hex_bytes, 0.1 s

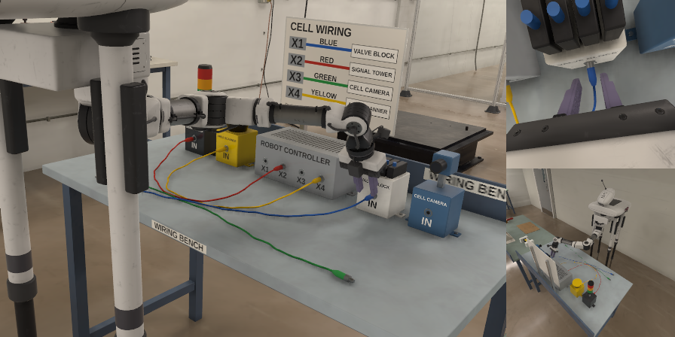R 323 502 1330, 28 90 32, 75 0 -66, 32. Base. Camera 584, 2 33 94, 100 -5 0

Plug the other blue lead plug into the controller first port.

7C075876383D80477CB68800800800
